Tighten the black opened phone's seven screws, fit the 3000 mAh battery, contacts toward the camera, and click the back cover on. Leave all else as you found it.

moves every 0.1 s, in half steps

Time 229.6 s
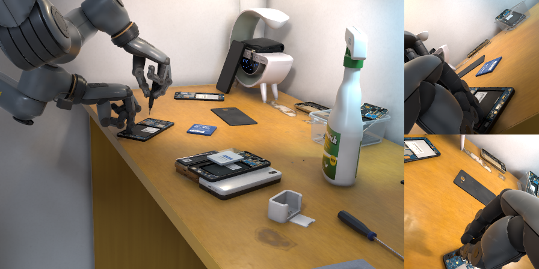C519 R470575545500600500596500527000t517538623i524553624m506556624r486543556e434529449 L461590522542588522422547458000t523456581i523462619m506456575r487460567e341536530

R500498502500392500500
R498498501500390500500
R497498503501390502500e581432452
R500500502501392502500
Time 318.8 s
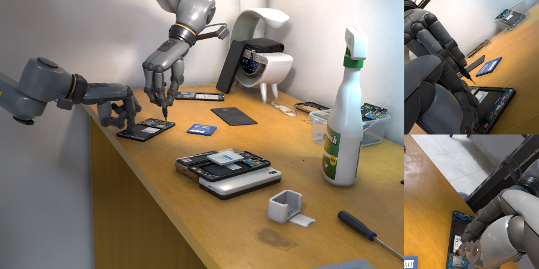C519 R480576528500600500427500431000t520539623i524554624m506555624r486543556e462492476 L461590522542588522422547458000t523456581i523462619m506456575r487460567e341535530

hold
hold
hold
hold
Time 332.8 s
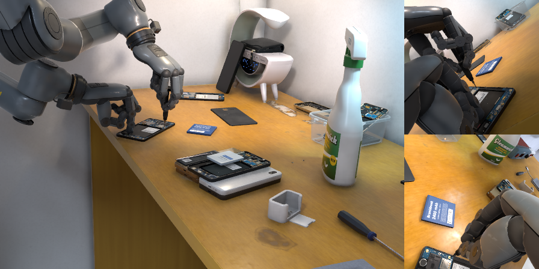C519 R480577528500600500579500438000t520540622i524554624m506555624r486543556e429530460 L461590522542588522422547458000t523456581i523462619m506456575r487460567e341535530

R504486501500478500500t500518492i499490496m500488494 Li500502499
R503494503500450500500t499514495i499493497m500490495
R503500503500418500500
R505498503500396500500t500515494i499492497e542488395
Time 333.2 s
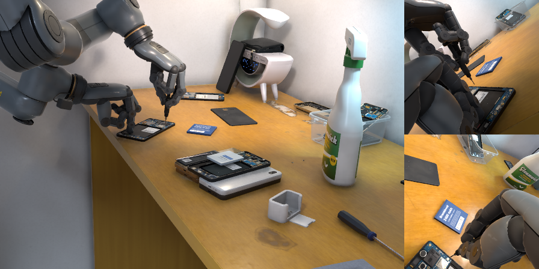C519 R480576529500600500598500478000t520539623i524554624m506555625r486543556e432531450 L461590522542588522422547458000t523456581i523462619m506456575r487460567e341535530

R505498505500384500500t500519492i499491496m500488494
R503500505500382500500t500521491i499489496m500487493
R501500504500382500500t501522490i499489495m500486492e562444406
R501498506502382500500
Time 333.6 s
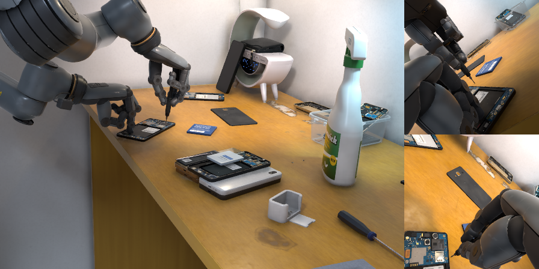C519 R480575529501600499580500561000t520540622i524554624m506555624r486543556e443523428 L461590522542588522422547458000t523456581i523461619m506456575r487460567e341535530

R499498504501384502500 Li500502499
R499500504501388502500
R501498502502400500500
R504498501502414500500
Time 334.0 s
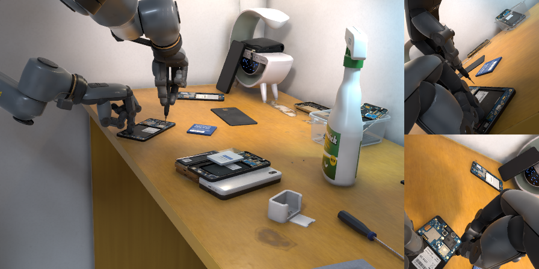C519 R480575530501600499521501598000t520540622i524554624m506555624r486543556e459504422 L461590522542588522422547458000t523456581i523461619m506456575r487460567e341535530

R504500501500422502500
R504500501500422502500
R501498502500422502500 Li500502499
R500498502500420502500
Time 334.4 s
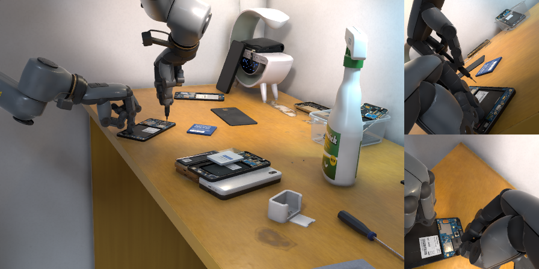C519 R480576529501600499465501594000t520540622i524554624m506555624r486543556e469492430 L461590522542588522422547458000t523456581i523461620m506456575r487460567e341535530

R500498502500406502500
R500500502500390502500
R498498501500382502500 Li500502499
R498500501500382502500
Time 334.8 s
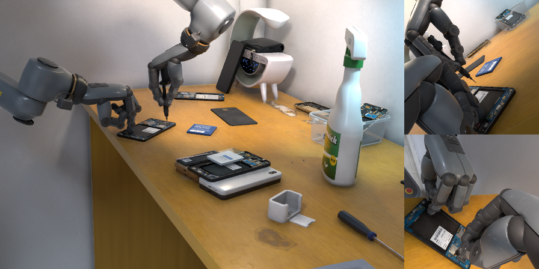C519 R479576529501600501406500534000t520540622i524554624m506555624r486543556e469494448 L461590522542588522422547458000t523456581i523461620m506456575r487460567e341535530

R500500500498382500500
R500500498496380499500e477488616
R502500499496380499500
R504500501498388500500
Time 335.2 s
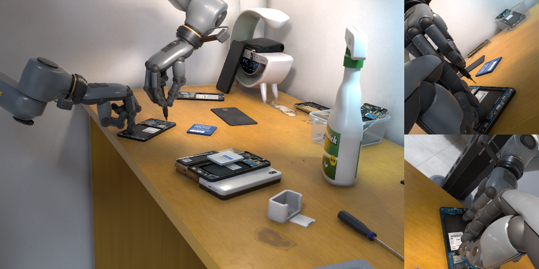C519 R480576528500600501414500450000t520540622i524554624m506555624r486543556e465493471 L461590522542588522422547458000t523456581i523461620m506456575r487460567e341535530

R504500501498426500500
R502498500496470499500
R502500499498494500500 Li500502499
Rt499515493i499492497m500489494
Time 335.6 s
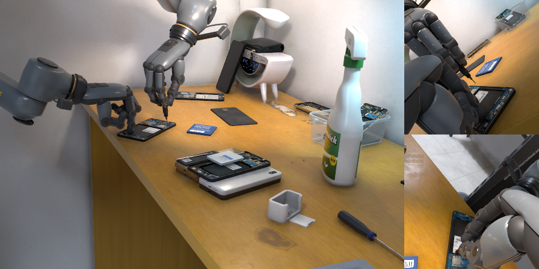C519 R480576528500600500427500431000t520540622i524554624m506555624r486543556e462493476 L461590522542588522422547458000t523456581i523461620m506456575r487460567e341535530

Rt499514495i499493498m500490495
R501500502
Ri499493497
hold
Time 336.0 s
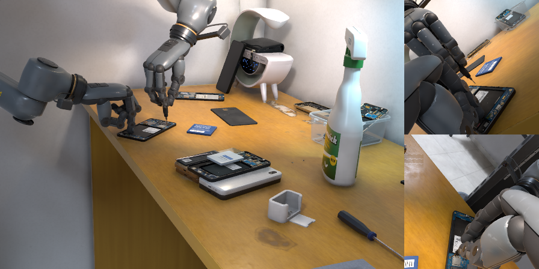C519 R480576528500600500427500431000t520539623i524554624m506555625r486543556e462493476 L461590522542588522422547458000t523456581i523461620m506456575r487460567e341535530

hold
hold
hold
hold
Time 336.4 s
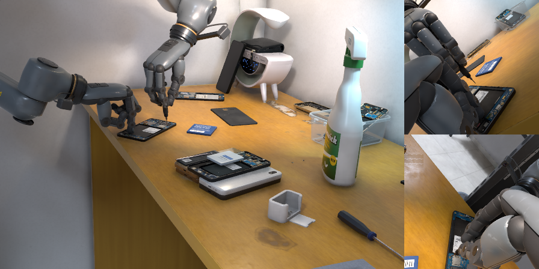C519 R480576528500600500427500432000t520539623i524554624m506555625r486543556e462493476 L461590522542588522422547458000t523456581i523461620m506456575r487460567e341535530

hold
hold
hold
hold
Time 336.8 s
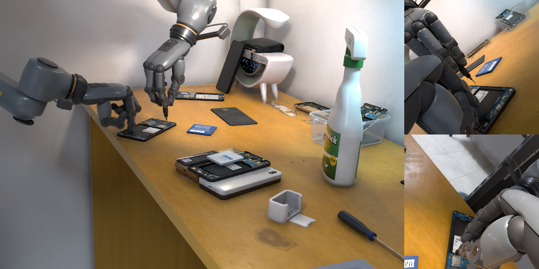C519 R480576528500600500427500431000t520539623i524554624m506555625r486543556e462493476 L461590522542588522422547458000t523456581i523461620m506456575r487460567e341535530

hold
hold
hold
hold
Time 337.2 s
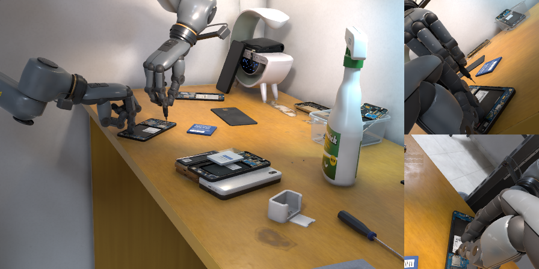C519 R480576528500600500427500431000t520539623i524554624m506555625r486543556e462493476 L461590522542588522422547458000t523456581i523461620m506456575r487460567e341535530

hold
hold
R500504500
R500508500
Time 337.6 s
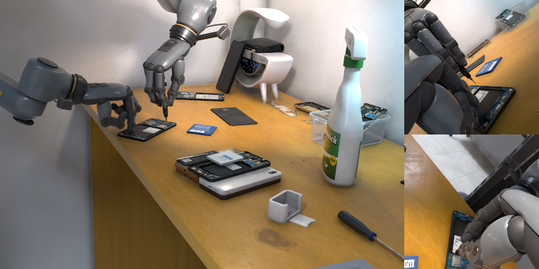C519 R480576528500600500427500432000t520539623i524554624m506555625r486543556e462493476 L461590522542588522422547458000t523456581i523460620m506456575r487460567e341535530

R500510502
R498508501
R498508501
R500506500
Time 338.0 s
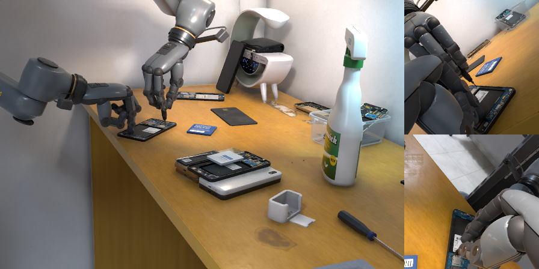C519 R479578528500600500427500431000t520539623i524554624m506555625r486543556e462493476 L461590522542588522422547458000t523456581i523460620m506456575r487460567e341535530

hold
R502504500
hold
Rt500516493m500489494
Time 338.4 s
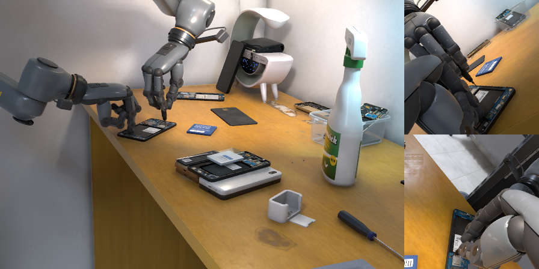C519 R479578528500600500427500431000t520539623i524554624m506555625r486543556e461494477 L461590522542588522422547458000t523456581i523460620m506456575r487460567e341535530

Rt500519491i499491496m500488493
Rt501521490i499490496m500487493
Rt501522490i499489496m500486493
Rm500486492
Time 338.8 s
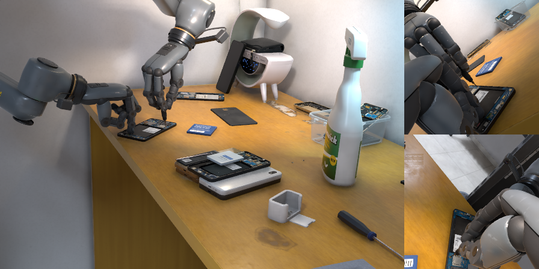C519 R479578528500600500427500431000t520540622i524554624m506555624r486543556e461494477 L461590522542588522422547458000t523456581i523460620m506456575r487460567e341535530

R502502500i499489495
hold
hold
Rt499514494i499493497m500490495
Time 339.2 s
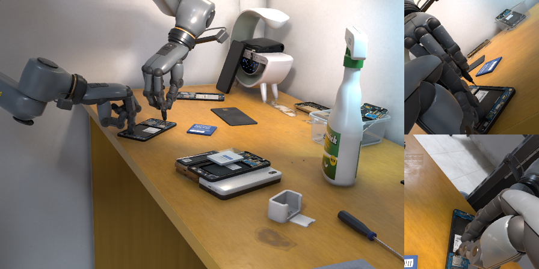C519 R479578528500600500427500431000t520540622i524554624m506555624r486543556e462494476 L461590522542588522422547458000t523456581i523460620m506456575r487460567e341535530

Li500503498
hold
hold
Li500504498
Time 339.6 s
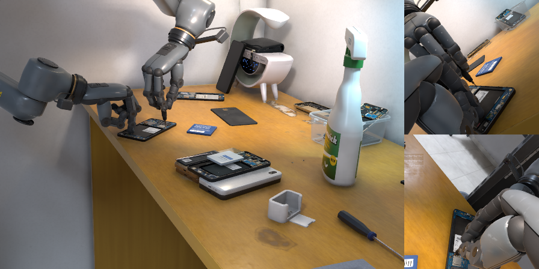C519 R479578528500600500427500431000t520539622i524554624m506555624r486543556e462494476 L461590522542588522422547458000t524456581i523460620m506456575r487460567e341535530

hold
hold
Li500504498
Li500505498
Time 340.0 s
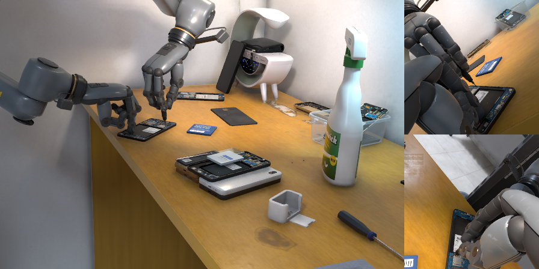C519 R479578528500600500427500431000t520539622i524554624m506555624r486543556e462494476 L461590522542588522422547458000t524456581i523461620m506456575r487460567e341535530

R502502500500506500500
R500504502500530500500e506498491
R500506502500560500500
R501506502500590500500t500516493m500489494 Li500504497
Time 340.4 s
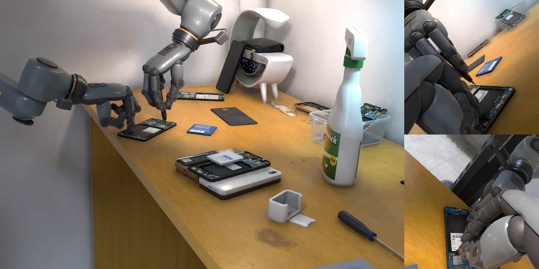C519 R479578529501600500410501457000t520540622i524554624m506555624r486543556e463494474 L461590522542588522422547458000t523457581i523460621m506456575r487460567e341535530

R501506502501608502500t500518493i499492497m500488494
R503506503501614502500t500521491i499490496m500487493e526508399 Li500504498
R503506503501616502500t500522490m500486492
R504506501500618502500
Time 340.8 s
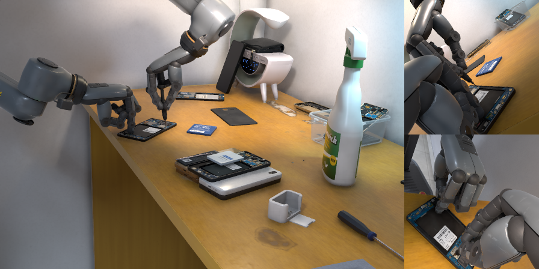C519 R479578529500600500408500538000t520540622i524554624m506555624r486543556e468495454 L461590522542588522422547458000t523456581i523460620m506456575r487460567e341535530

R504506501500616502500e507496386
R504506501502604500500
R504506499502594500500
R502506499502586500500e490498432 Li500503498
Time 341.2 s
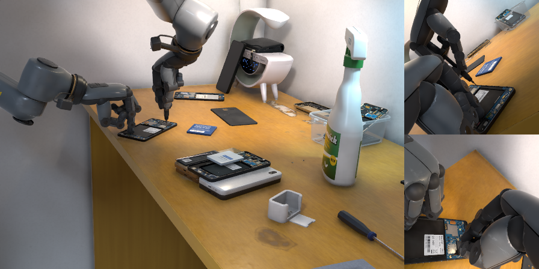C519 R480578530501600499458501591000t520540622i524554624m506555624r486543556e469494434 L461590522542588522422547458000t523456581i523460621m506456575r487460567e341535530

R502506500502580500500e477522443
R502506500501578502500
R500506500501580502500
R500506502500588500500
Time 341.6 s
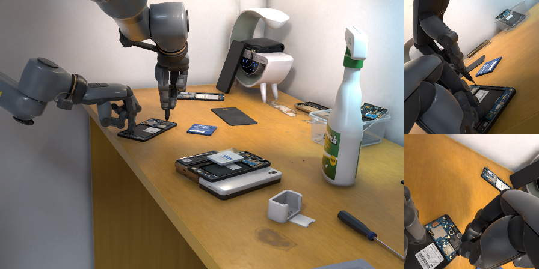C519 R480578530499600500516501599000t520540622i524554624m506555624r486543556e463500424 L461590522542588522422547458000t523456581i523460620m506456575r487460567e341535530

R502506500500596498500
R502506499500604498500 Li500503498
R503506497500612500500
R503506497500618500500 Li500504498
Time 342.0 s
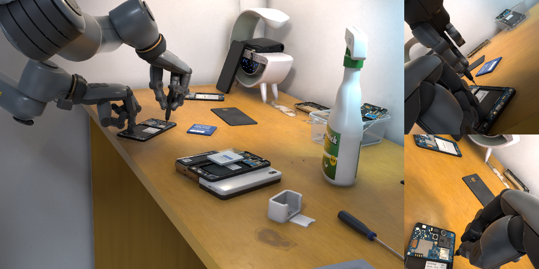C519 R481578529499600500581500559000t520540622i524554624m506555624r486543556e445520425 L461590522542588522422547458000t524456581i523460620m506456575r487460567e341535530

R503506497500618500500
R500506498498618500500e437548600 Li500504498
R497506497498618500500 Li500504498
R497506497498618501500e464510615
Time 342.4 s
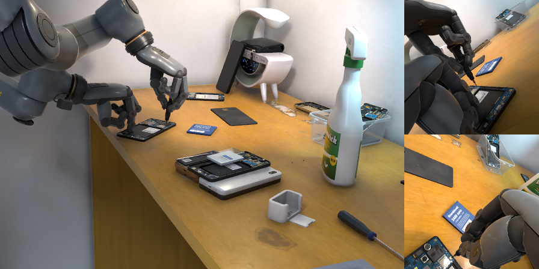C519 R481578528500600501597500477000t520540622i524554624m506555624r486543556e431531445 L461590522542588522422547458000t524456581i523461620m506456575r487460567e341535530

R494506499498612501500 Li500504498
R496506499498574500500
R496506501 Li500504498
R498506500498506501500
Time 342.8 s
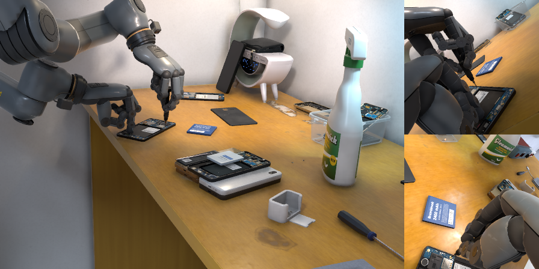C519 R480578528501600501578500438000t520540622i524554624m506555624r486543556e427530460 L461590522542588522422547458000t523456581i523461620m506456575r487460567e341535530

R500506500
hold
hold
hold
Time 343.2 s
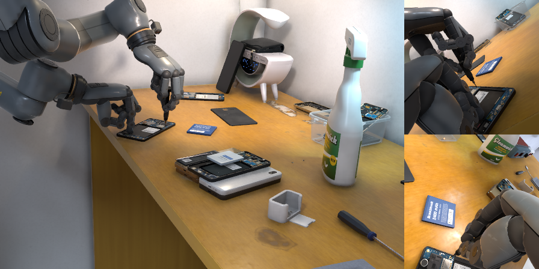C519 R480578528500600500578500437000t520540622i524554624m506555624r486543556e427530461 L461590522542588522422547458000t523456581i523461620m506456575r487460567e341535530

hold
Li500503498
Ri499488495m500487494
hold
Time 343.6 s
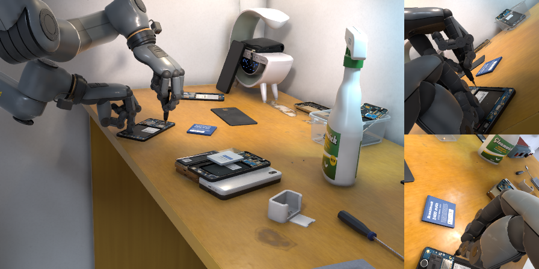C519 R480578528500600500578500437000t520540622i524554624m506555624r486543556e427530461 L461590522542588522422547458000t523456581i523462619m506456575r487460567e341535530

hold
hold
R500494500
R500486500500494500500
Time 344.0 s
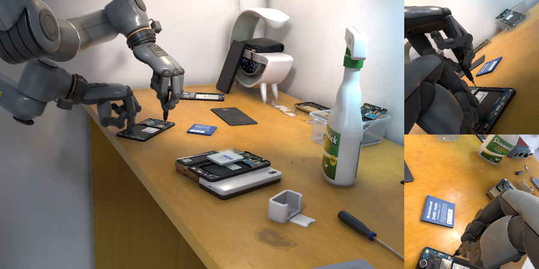C519 R480577528500600500578500438000t520540622i524554624m506555625r486543556e427530461 L461590522542588522422547458000t523456581i523462619m506456575r487460567e341535530

R504486501500474500500t500518492i499490496m500488494e513502472 Li500503499
R503494503500450500500t499514495i499492497m500490495e521502447
R503498503500420500500
R505498503500396500500t499515494
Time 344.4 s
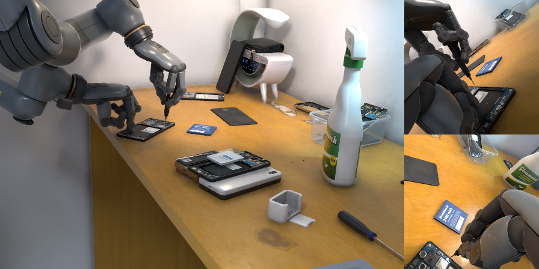C519 R480575529500600500598500478000t520539623i524554624m506555625r486543556e431531450 L461590522542588522422547458000t523456581i523462620m506456575r487460567e341535530

R505498503500384500500t500519492i499491496m500488494e550478386
R503500505500382500500t500521490i499489495m500487493 Li500503498
R501500504500382500500t500522490e564446404 Li500502499
R501498504502382500500
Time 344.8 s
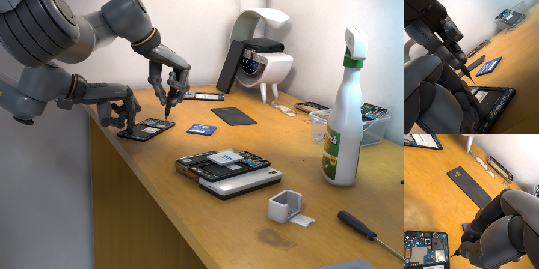C519 R480575529500600499580500560000t520540622i524554624m506555625r486543556e442524428 L461590522542588522422547458000t523456581i523461620m506456575r487460567e341535530

R501498504502382500500
R501498504502384500500
R501498502501398502500 Li500502499
R504498501501412502500 Li500502499
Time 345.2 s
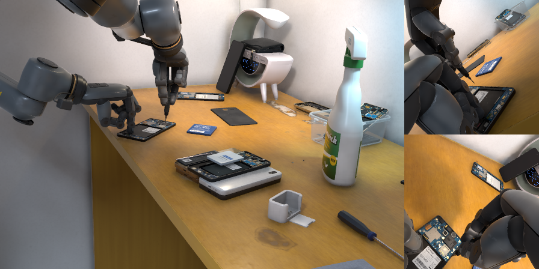C519 R480575529500600499512501599000t520540622i524554624m506555625r486543556e459505421 L461590521542588522422547458000t523456581i523461620m506456575r487460567e341535530

R504500501500418500500
R506498501500420500500 Li500501499
R503498503500422502500
R499498504500418502500
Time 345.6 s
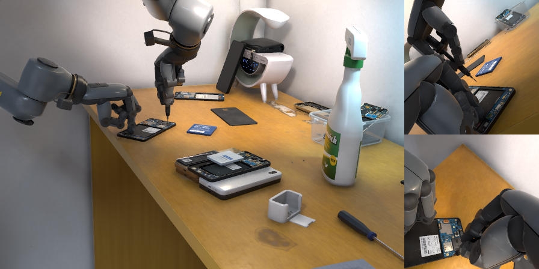C519 R480576529501600500456501590000t520540622i524554624m506555625r486543556e468493430 L461590522542588522422547458000t523456581i523460620m506456575r487460567e341535530

R497500503500402502500
R498500501500388502500
R500500502500382502500 Li500502499
R500500502498382500500 Li500503499
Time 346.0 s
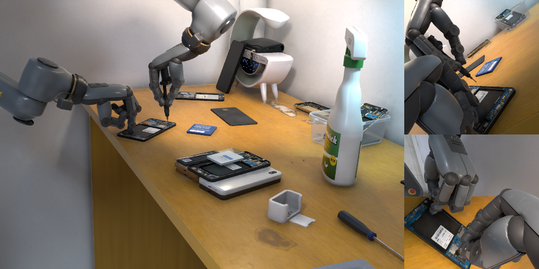C519 R480576529500600501405500530000t520540622i524554624m506555625r486543556e469495449 L461590522542588522422547458000t524456581i523460620m506456575r487460567e341535530

R500500500498380500500
R500500498498380500500e477488616
R502500499496380499500
R504498501496392499500
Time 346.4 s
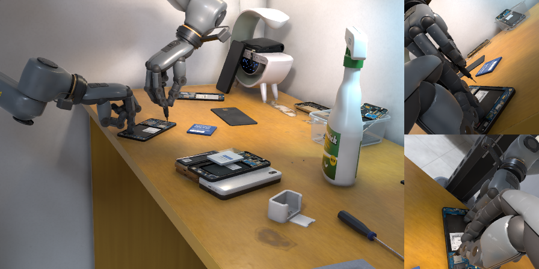C519 R480576528500600501416500446000t520540622i524554624m506555625r486543556e464493471 L461590522542588522422547458000t523456581i523460620m506456575r487460567e341535530

R501498502498434500500
hold
hold
R502502500498500500500t500514494i499493497m500489494
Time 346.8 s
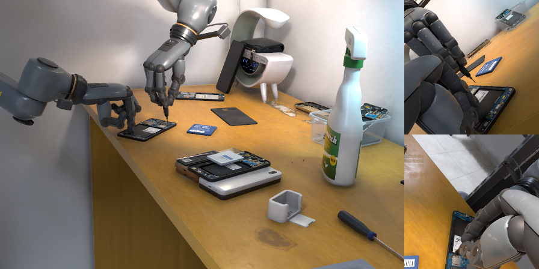C519 R480576528500600500427500432000t520540622i524554624m506555625r486543556e462493476 L461590522542588522422547458000t523456581i523460620m506456575r487460567e341535530

Li500502499
hold
Rm500490495
hold
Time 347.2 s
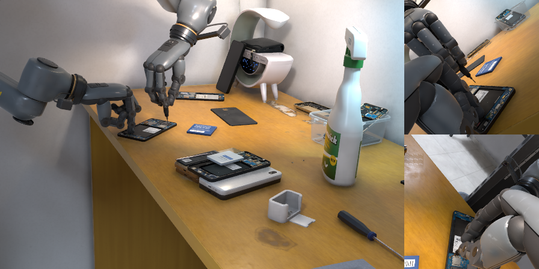C519 R480576528500600500427500431000t520540622i524554624m506555625r486543556e462493476 L461590522542588522422547458000t523456581i523460621m506456575r487460567e341535530

hold
hold
hold
hold
